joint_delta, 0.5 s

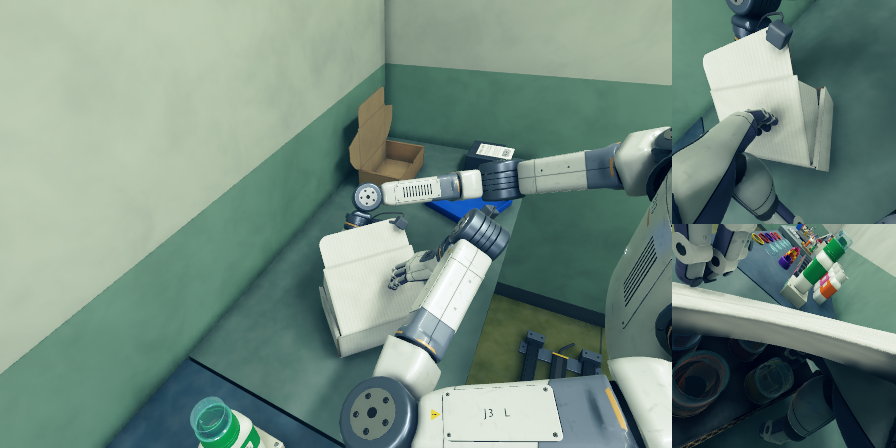R joints 57 18 -59 62 92 -64 -64, 618 -11 846, 5 15 -99, 1 99 15, 81, tips 15 0 124, 23 96 125, 6 96 126, -10 40 66, -21 39 59. L joints 64 21 -79 123 40 -101 85, 413 -14 926, -14 -1 -99, -98 12 14, 96, tips 15 25 116, 21 -120 115, 4 -120 117, -12 -120 113, -28 -116 93. Torso joints 703. Base. Camera 284 508 1564, 43 -64 -64, -87 -49 -9

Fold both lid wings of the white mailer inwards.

R516492504470521451455482t500509500i500490500m500491500r500500499l500500499 L500500500499501500499500t500500500i500500500m500500500r499500500l500500500 B500500500
